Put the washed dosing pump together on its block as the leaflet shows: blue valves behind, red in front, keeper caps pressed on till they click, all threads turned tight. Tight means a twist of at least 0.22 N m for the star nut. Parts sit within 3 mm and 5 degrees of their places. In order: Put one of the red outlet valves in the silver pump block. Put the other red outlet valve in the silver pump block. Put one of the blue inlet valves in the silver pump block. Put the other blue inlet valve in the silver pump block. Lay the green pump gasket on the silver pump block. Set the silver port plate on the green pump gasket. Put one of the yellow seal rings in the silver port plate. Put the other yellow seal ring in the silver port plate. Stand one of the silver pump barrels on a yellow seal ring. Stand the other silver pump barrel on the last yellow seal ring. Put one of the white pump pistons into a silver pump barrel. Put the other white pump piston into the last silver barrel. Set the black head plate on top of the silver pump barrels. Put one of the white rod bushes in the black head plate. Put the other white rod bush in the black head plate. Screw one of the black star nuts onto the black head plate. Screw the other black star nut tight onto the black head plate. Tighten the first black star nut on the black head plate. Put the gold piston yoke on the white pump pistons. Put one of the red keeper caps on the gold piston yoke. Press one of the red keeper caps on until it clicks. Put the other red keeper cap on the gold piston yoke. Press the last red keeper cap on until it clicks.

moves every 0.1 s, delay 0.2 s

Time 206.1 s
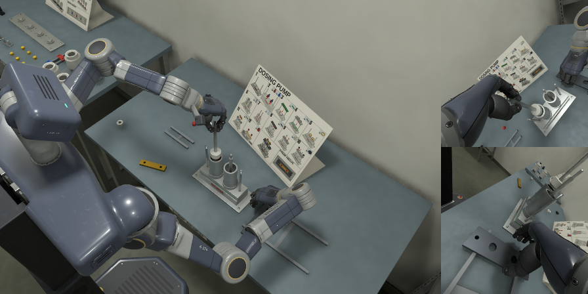C552 R538796410500600500424500565068t515505625i521588626m504588625r488589622l472591609e504749345 L495730451500600501411500454003t516463624i524445626m507444625r490457556l478458551e407685486

hold
hold
hold
hold
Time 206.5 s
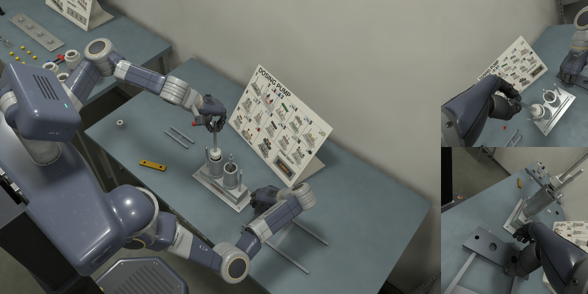C552 R538796410500600500424500565068t515505625i521588626m504588625r488589622l472591609e504749345 L495729451500600501411500454003t516463624i524445626m507444625r490457556l478458551e407685486

hold
hold
hold
hold
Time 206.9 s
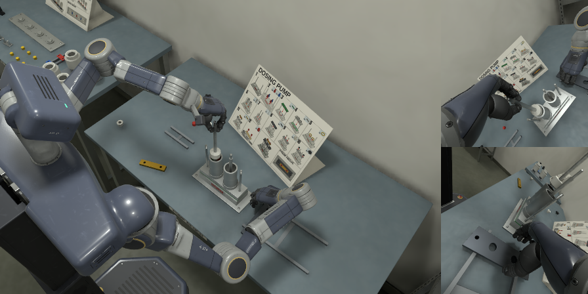C552 R538796410500600500424500565068t515505625i521588626m504588625r488589622l472591609e504749345 L495729451500600501411500454003t516463624i524445626m507444625r490457556l478458551e407685486

L499500500
L499502500
L499503499
L499504499
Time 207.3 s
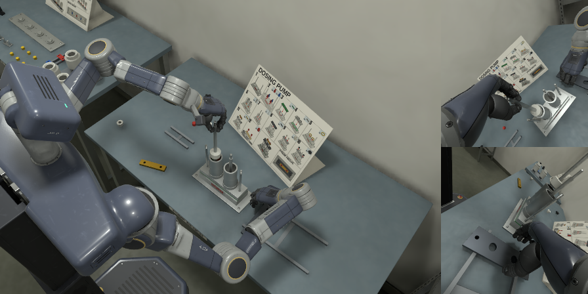C552 R538796410500600500424500565068t515505625i521588626m504588625r488589622l472591609e504749345 L495730451500600501411500454003t516463624i524445626m507444625r490457556l478458551e408685486

L499504500
L498505500
L498505500
L498504500
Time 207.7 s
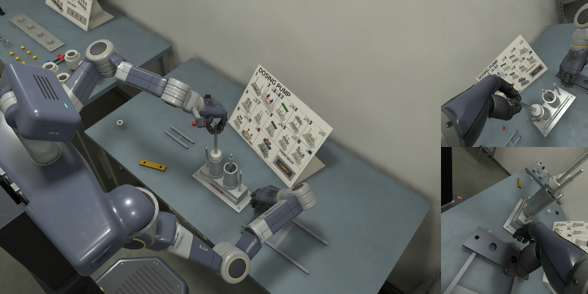C552 R538796410500600500424500565068t515505625i521588626m504588625r488589622l472591609e504749345 L495732451500600501411500454003t516463624i524445626m507444625r490457556l478458551e408686486

hold
hold
hold
hold
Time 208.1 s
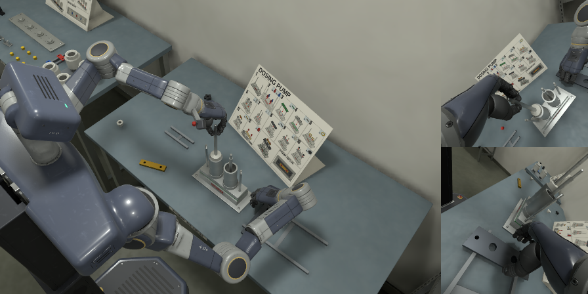C552 R538796410500600500424500565068t515505625i521588626m504588625r488589622l472591609e504749345 L495734451500600501411500454003t516463624i524445626m507444625r490457556l478458551e408687486

L498505500
L497514500
L497525500e500511502
L498532500e500513502
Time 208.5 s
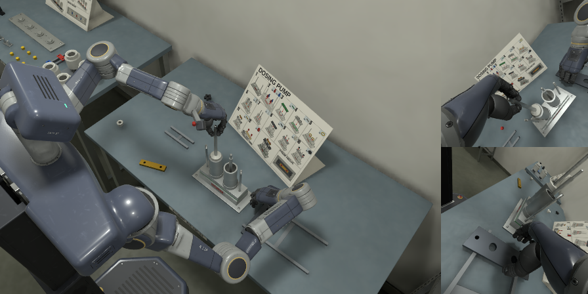C552 R538796410500600500424500565068t515505625i521588626m504588625r488589622l472591609e504749345 L495736451500600501411500454003t516463624i524445626m507444625r490457556l478458551e408688486

L498532500e500516502
L498530499e501516501
L498523499
L498517499
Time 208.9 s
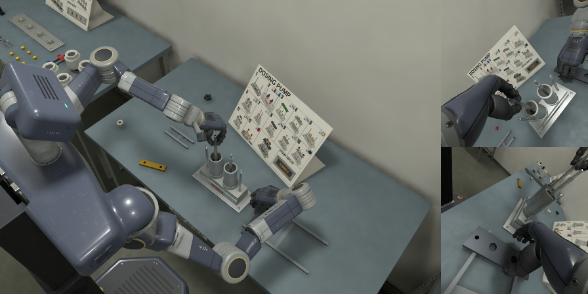C552 R538796410500600500424500565068t515505625i521588626m504588625r488589622l472591609e504749345 L495749451500600501411500454003t516463624i524445626m507444625r490457556l478458551e408693487

L498513500
L498511500
hold
hold
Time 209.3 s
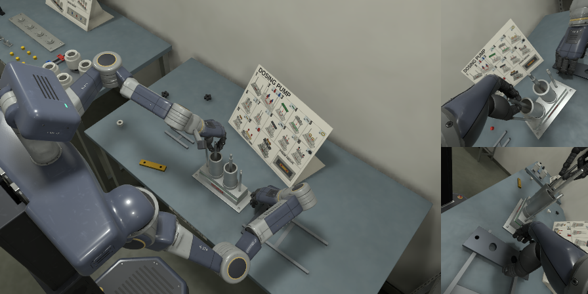C552 R538796410500600500424500565068t515505625i521588626m504588625r488589622l472591609e504749345 L495757451500600501411500454003t516463624i524445626m507444625r490457556l478458551e408698487

L499499500
hold
R498499499 Lt500492497i499505498m499504498
R499499497 Lt500497499i500502499m500501499
R499499494 Lt500501500i500499500m500499500
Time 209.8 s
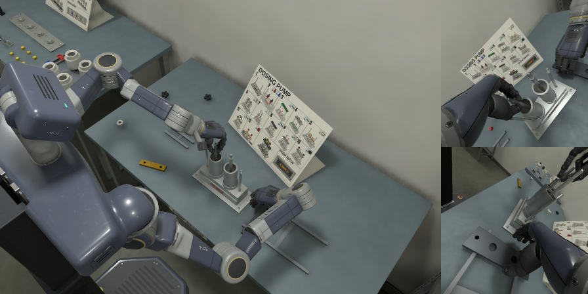C552 R538796410500600500424500565068t515505625i521588626m504588625r488589622l472591609e504749345 L495758451500600501411500454003t516463624i524445626m507444625r490457556l478458551e409699487

Lt500502500i500498500m500498500
R498499498 L498499499t500503500i500497500m500497500
Lt500504500i500496500m500496500
L498500500t500510500i499488500m500489500r500502504l501502502
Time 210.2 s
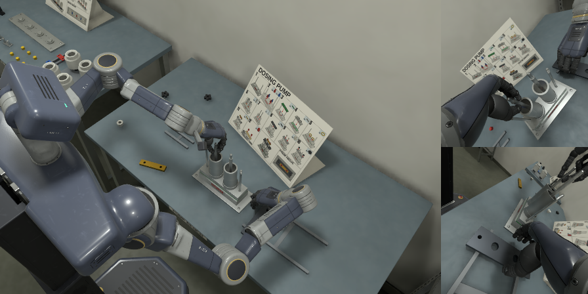C552 R538796408500600500424500565068t515505625i521588626m504588625r488589622l472591609e503749344 L495758451500600501411500454006t515465625i524444626m506443625r490457556l478458551e409699487

Lt500508500m500491500l501503503
L498498500r500502507l500502505
L498491500i500498500r500500504
L498482500r500500504l500500502e501489499
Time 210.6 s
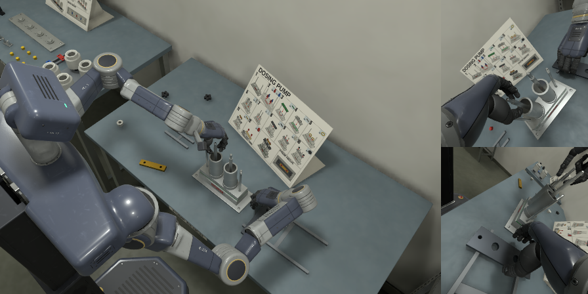C552 R538796408500600500424500565068t515505625i521588626m504588625r488589622l472591609e503749344 L495758451500600501411500454025t515473625i524434626m506433625r490458559l479460553e409699487

L499470500l501500502e500483499
L498462500r500500502e499481499
L493463503499499500500r500500502l501500502e493483502
L488468508499498500500
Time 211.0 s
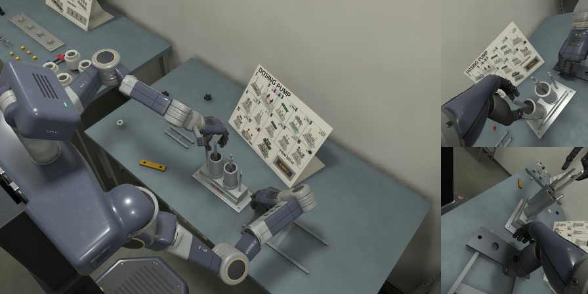C552 R538796408500600500424500565068t515505625i521588626m504588625r488589622l472591609e503749344 L495751451500600501411500454028t515475624i524431626m506432625r490459564l478461557e408695487

L478483514500498500500r500501501l500500501
L469497520500498500500l500500501
L463511525500498500500e462504516
L460519527e456509516
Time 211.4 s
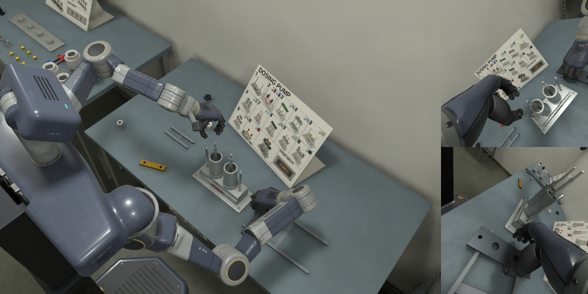C552 R538796408500600500424500565068t515505625i521588626m504588625r488589622l472591609e503749344 L490738454500600500412500452028t515475624i524431626m506432625r490459566l479461559e403689489

L458523527500498500500e452512514
L458524527e451514510
L458524528500498501500e451515506
L459524527e448514503
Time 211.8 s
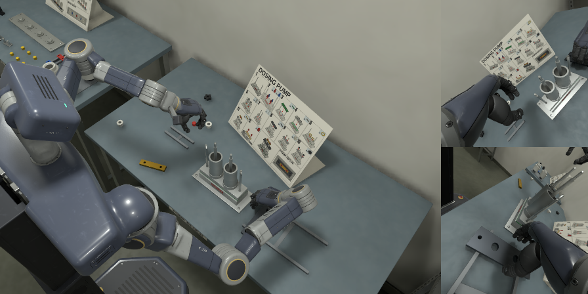C552 R538796408500600500424500565068t515505625i521588626m504588625r488589622l472591609e503749344 L474745466500600500414501450028t515475624i524431626m506432625r490460566l479461559e384692496

L459524527500498500500e449513498
L459524527500498500500e448511495
L459524527
L459523527500498500500
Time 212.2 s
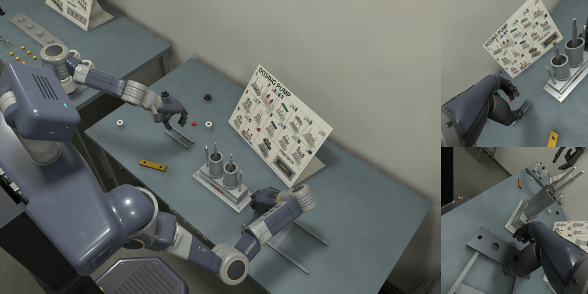C552 R538796408500600500424500565068t515505625i521588626m504588625r488589622l472591609e503749344 L456756478500600500415500447028t515475624i524431626m506432625r490460566l479461559e361699498

L459523527e454509482
L459524527500498500500e456505480
L459524527e463503479
L459524527500498501500e465501479
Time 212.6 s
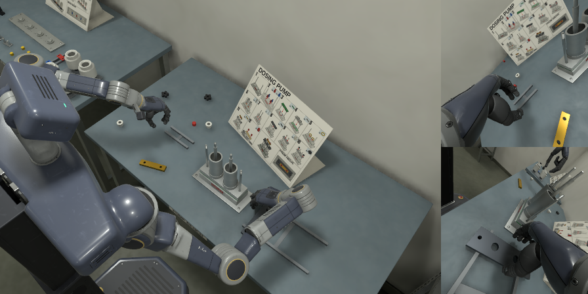C552 R537796408500600500424500565068t515505625i521588626m504588625r488589622l472591609e503749344 L439766490500600500416500445028t515475624i524431626m506432625r490460566l479461560e339703491

L459523528500498501500e472499480
L459523527500498500500e475499480
L459523527500498500500e480496483
L459524527500498500500e485492487
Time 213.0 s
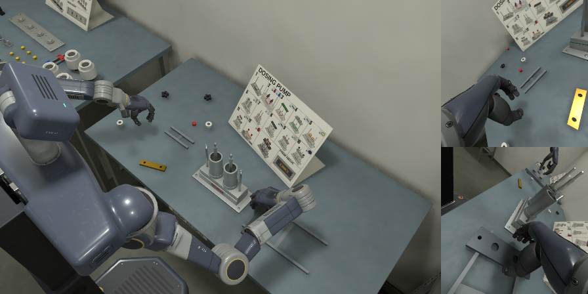C552 R537796408500600500424500565068t515505625i521588626m504588625r488589622l472591609e503749344 L421777502500600500418499443028t515475624i524431626m506432625r490460566l479461560e324704482

L459524527500498500500
L460523526500498500500
L462521525
L466519522500499500500
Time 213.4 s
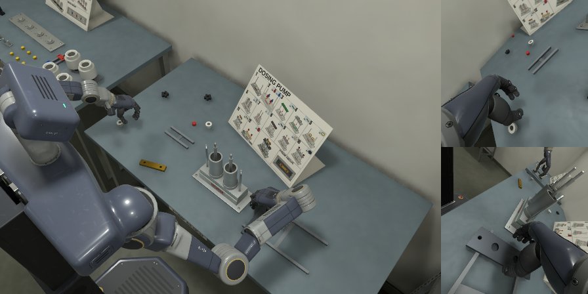C552 R537796408500600500424500565068t515505625i521588626m504588625r488589622l472591609e503749344 L403788515500600499419499441028t515475624i524431626m506432625r490460566l479461560e316701476

L475514516
L484509510500499500500
L492503505
hold
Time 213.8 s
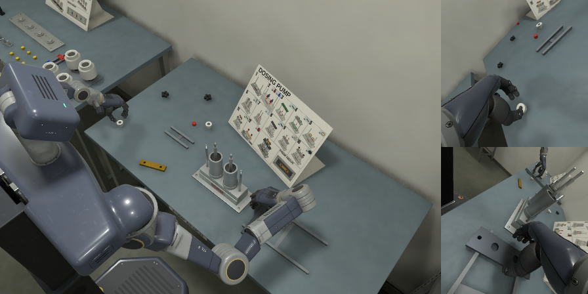C552 R537796408500600500424500565068t515505625i521588626m504588625r488589622l472591609e503749344 L389796524500600499421499439028t515475624i524431626m506432625r490460566l479461560e314703473

hold
hold
hold
R500499499 L500500498
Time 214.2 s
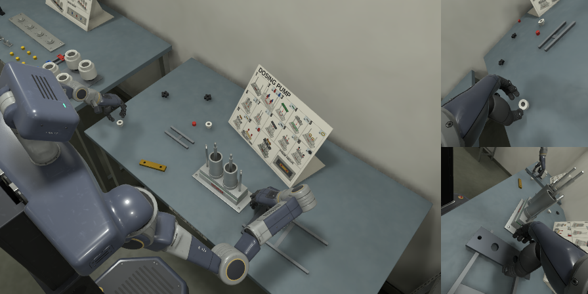C552 R537796408500600500424500565068t515505625i521588626m504588625r488589622l472591609e503749344 L387797526500600499421499439028t515475624i524431626m506432625r490460566l479461560e313705472

R500500498
R500500498 L501499498
hold
hold
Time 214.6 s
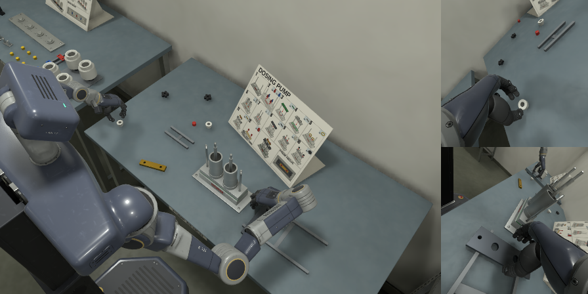C552 R538796408500600500424500565068t515505625i521588626m504588625r488589622l472591609e503749344 L388797526500600499421499439028t515475624i524431626m506432625r490460566l479461560e313705472

hold
R501504499
R501510499
R501516499
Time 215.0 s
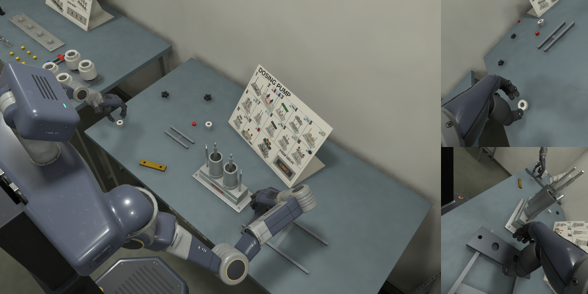C552 R538797408500600500424500565068t515505625i521588626m504588625r488589622l472591609e503749344 L388797525500600499421499439028t515475624i524431626m506432625r490460566l479461560e313705472

R501519499
R500517499
R500512499
R499506499
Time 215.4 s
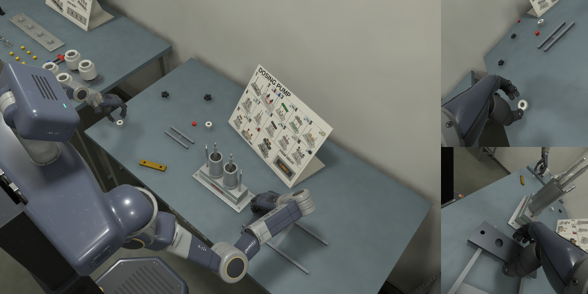C552 R538804408500600500424500565068t515505625i521588626m504588625r488589622l472591609e503750346 L388797525500600499421499439028t515475624i524431626m506432625r490460566l479461560e313705472

hold
R499499500500500500500
R500499499
hold
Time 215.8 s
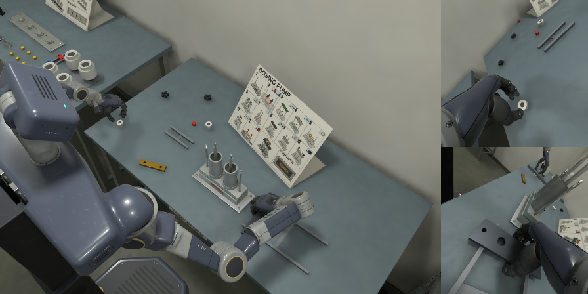C552 R538806408500600500424500565068t515505625i521588626m504588625r488589622l472591609e502750347 L388797525500600499421499439028t515475624i524431626m506432625r490460566l479461560e313705472

Rt500503500i500497500m500496500r500496500l500495501
Rt500511500i500489500m500488500r500488500l500488501
Ri500489500m500488500r500488500l500488500
Rt500510500i500489500m500501500r500490500l500492499
Rt500507499i500498499m500499499r499500500l500499499
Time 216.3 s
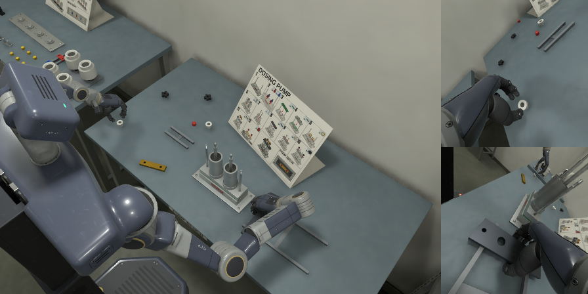C552 R538806408500600500424500565060t515509625i521584626m504584626r488584622l473584610e502750347 L388797525500600499421499439028t515475624i524431626m506432625r490460566l479461560e313705472

Rt501524496i500492498m500495498r500498500l500501500
Rt503539491i500483497m500489498r500496499
Rt503541489i500479497m500489498r500494499
Rt503542487i500476495m500485497l500498500
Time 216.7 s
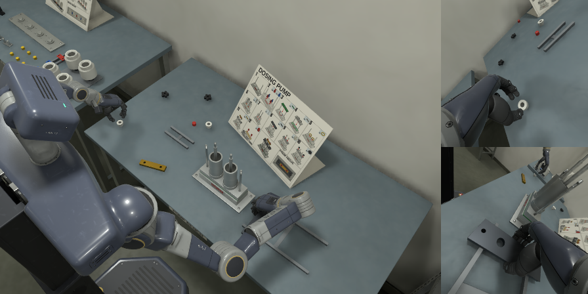C552 R538806408500600500424500565054t515512624i521580625m504581625r487580622l472578609e502750347 L388797525500600499421499439028t515475624i524431626m506432625r490460566l479461560e313705472

Rl500497500
Rt502541487r501494499
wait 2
R499491499 Lt500504500i500496500m500496500
R499483499500501500500 Lt500507500i500493500m500493500
R500477499500503500500
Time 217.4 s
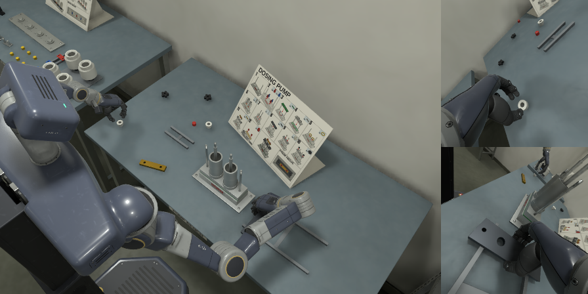C552 R538806408500600500424500565052t516514624i521580625m503580625r488580622l472575609e502750347 L388797525500600499421499439028t515475624i524431626m506432625r490460566l479461560e313705472

R500473499500505500500
R499467499500510500500e501497490
R499462499500515500500
R500458499500517500500t501541488i499477496m501486497
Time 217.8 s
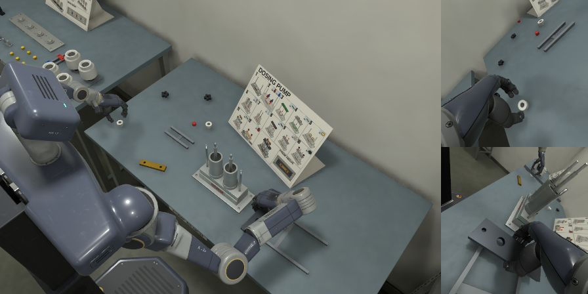C552 R539798408500600500426500568052t516514625i521580625m503580625r488580622l472575609e503750345 L388797525500600499421499439041t515481624i524425626m506425625r490460566l479461560e313705472

R500456499500518500500
R499456500500518500500
R499456500500518500500t501540488
R498457500501518500500e504494494
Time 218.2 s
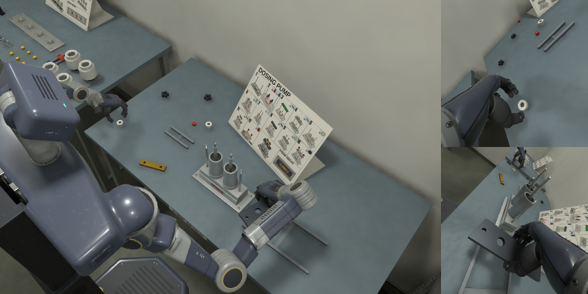C552 R539780408500600500445500584052t516514625i521580625m504580625r488580622l472575609e502750340 L388797525500600499421499439042t515481624i524424626m506425625r490460566l479461560e313705472

R497459501501518500500t500539489i500478496e505493494
R494462504500518501500
R491465508500518501500
R486469513500518500500
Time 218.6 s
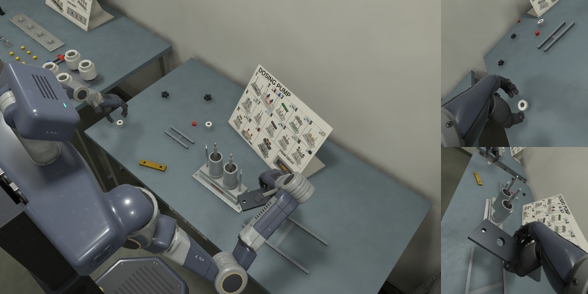C552 R538762409500600500470500595052t516513625i521580625m504580625r488580622l472575609e503748337 L388797525500600499421499439042t515481624i524424626m506425625r490460566l479461560e313705472

R482473517500518500500
R478478521500518500500
R475481524500518500500
R472484526500518500500
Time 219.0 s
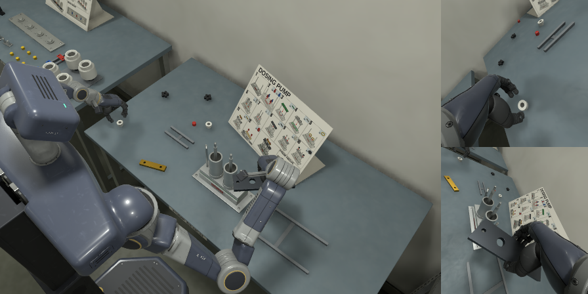C552 R533749414500600500496500600052t515513625i521580626m504580625r488580622l472575609e504746339 L388797525500600499421499439042t515481624i524424626m506425625r490460566l479461560e313705472

R471486527501518500500e507493519
R472487527501517500500
R473487526500516501500
R472487527500516501500
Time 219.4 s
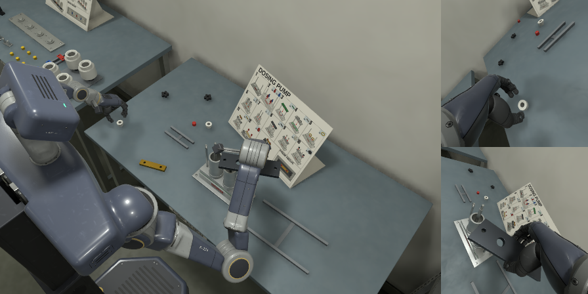C552 R521742426500600500524500597052t515513625i521580626m504580625r488580622l472575609e507745346 L388797525500600499421499439042t515481624i524424626m506425625r490460566l479461560e313705472

R471489527501515500500
R473493525501516500500
R477498521500517500500 L499499499
R484503514500516500500
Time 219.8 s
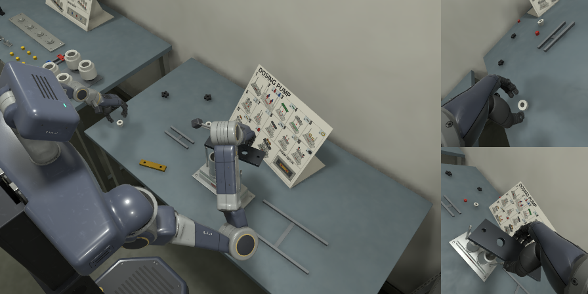C552 R509738438500600500546500589052t515513625i521580626m504580625r488580622l472575609e510740359 L388797526500600499421499439042t515481624i524424626m506425625r490460566l479461560e313705472

R492507507500513500500e498498512
R497509501500508500500
R500511498500504500500
R500518498
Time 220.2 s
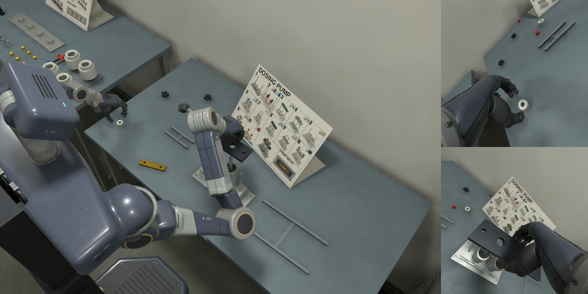C552 R502739446500600500565500576052t515513625i521580626m504580625r488580622l472575609e509738370 L388797526500600499421499439042t515481624i524424626m506425625r490460566l479461560e313705472

R499524499
R499526498
R500526498
R500522498e493512489
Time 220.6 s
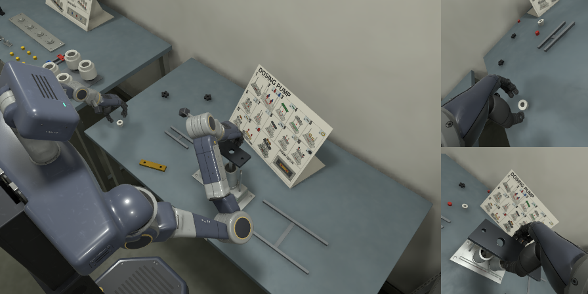C552 R502747446500600500568500574052t515513625i521580626m504580625r488580622l472575609e507743367 L388797526500600499421499439042t515481624i524424626m506425625r490460566l479461560e313705472

R500516498e496508492
R500508499t500538489m500487497e498504496
hold
hold
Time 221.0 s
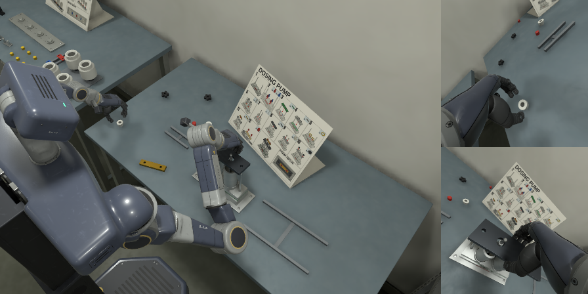C552 R502757446500600500568500574052t515513625i521580626m504580625r488580622l472575609e503748362 L388797526500600499421499439042t515481624i524424626m506425625r490460566l479461560e313705472

hold
hold
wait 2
R499499497502500500500
R498500495503499500500
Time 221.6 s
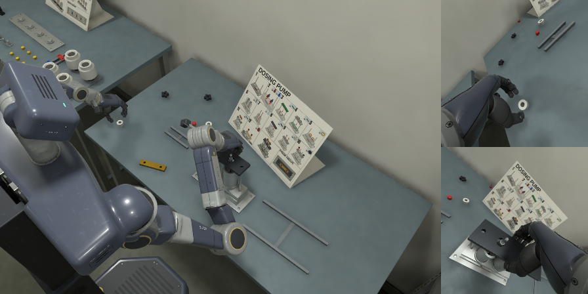C552 R502758446500600500568500574052t515513624i521580626m504580625r488580622l472575609e503749362 L388797526500600499421499439042t515481624i524424626m506425625r490460566l479461560e313705472

R498502496
R500504497
R500505498
R500505499
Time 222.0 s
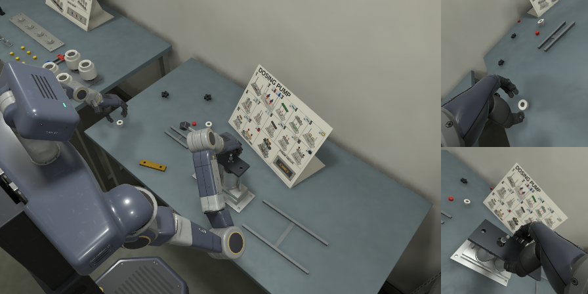C552 R502759445500600502567498574052t514513624i521580626m504580625r488580622l472575609e502750360 L388797526500600499421499439042t515481624i524424626m506425625r490460566l479461560e313705472

hold
hold
hold
hold
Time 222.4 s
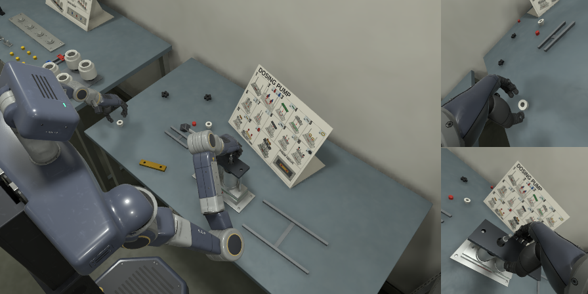C552 R502761445500600502567498574052t514513624i521580626m504580625r488580622l472575609e501752359 L388797526500600499421499439042t515481624i524424626m506425625r490460566l479461560e313705472

Rt502538489
R500498498
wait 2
R501499498500500501500
R502501498500500504500
R502503498499500505500
R502504498499500504500
R502504498500500503500
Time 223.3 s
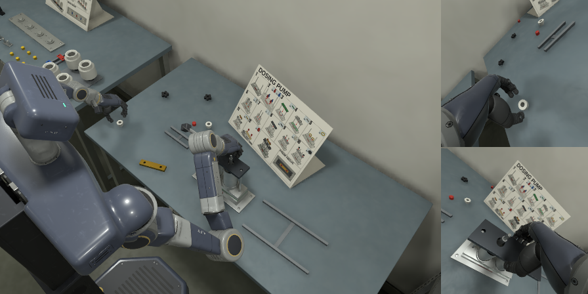C552 R502762445497600502567500574052t515513624i521580626m504580625r488580622l472575609e501752359 L388797526500600499421499439042t515481624i524424626m506425625r490460566l479461560e313705472

R502504498
R501504498
R500504498500501499500
R500504498500501497500
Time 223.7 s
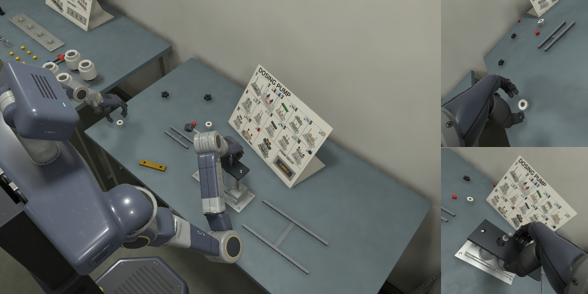C552 R502764445493600501567504575052t515513624i521580626m504580625r488580622l472575609e500753358 L388797526500600499421499439042t515481624i524424626m506425625r490460566l479461560e313705472

R499504498501500495500
R499503497501500495500
R499501498501500496500
R499501498
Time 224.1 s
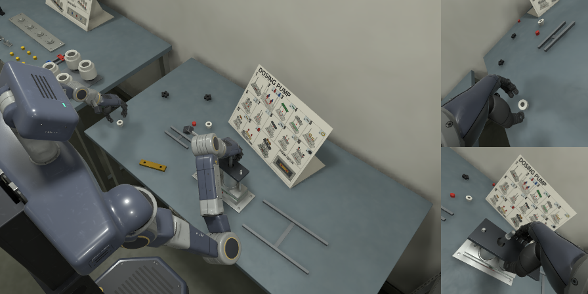C552 R502766445496600502567501574052t515513624i521580626m504580625r488580622l472575609e498754357 L388797526500600499421499439042t515481624i524424626m506425625r490460566l479461560e313705472

hold
hold
R500504498
R500506498
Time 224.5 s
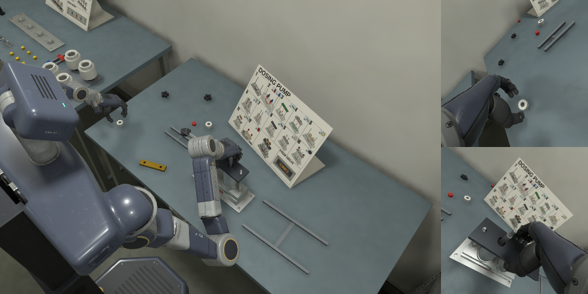C552 R502766445500600503567498574052t515513624i521580625m504580625r488580622l472575609e498755357 L388797526500600499421499439042t515481624i524424626m506425625r490460566l479461560e313705472

R500506498
R500506498t502540488i499477495m501486496r501494499
hold
Rt502541488
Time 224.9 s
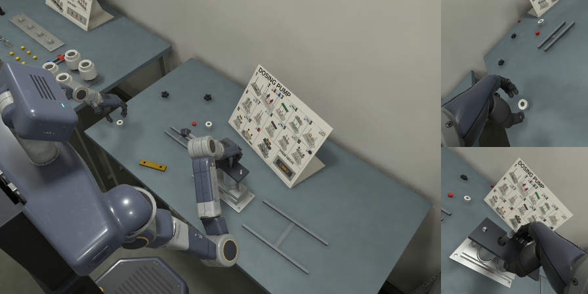C552 R502766445500600504567497574052t515513624i521580625m504580625r488580622l472575609e497755356 L387797526500600499421499439042t515481624i524424626m506425625r490460566l479461560e313705472

hold
R499504498500500499500
R499501498
R499500498501499498500
R499498498500499495500e504496500
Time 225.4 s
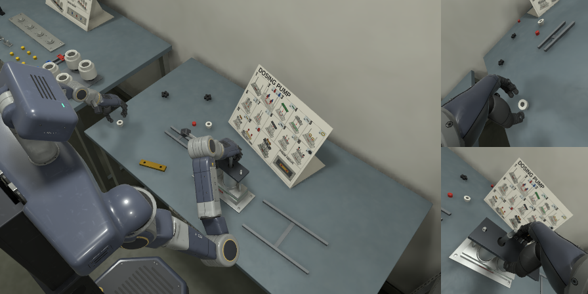C552 R502766445501600504567497574052t515513624i521580625m504580625r488580621l472575609e497755356 L388797526500600499421499439042t515481624i524424626m506425625r490460566l479461560e313705472

R498500499497499494500
R499502499495500498500
R500503500496500502500
hold
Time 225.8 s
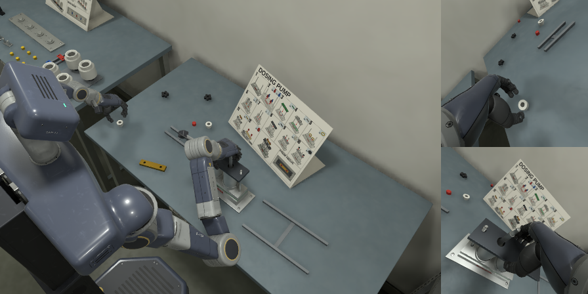C552 R502767445506600502566495575052t515513624i521580625m504580625r488580621l472575609e499754357 L388797526500600499421499439042t515481624i524424626m506425625r490460566l479461560e313705472

R500502499499500501500
hold
hold
R500499499
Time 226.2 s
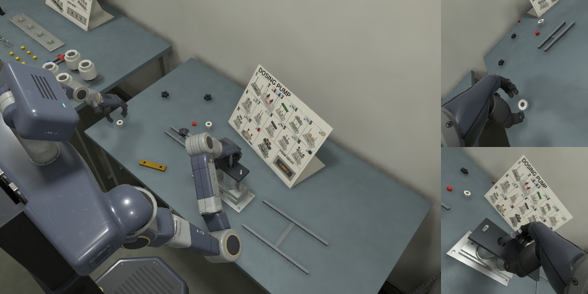C552 R502767445504600498566499575052t515513624i521580625m504580625r488580621l472575609e500753359 L388797526500600499421499439042t515481624i524424626m506425625r490460566l479461560e313705472

hold
hold
hold
R500498498500500500500
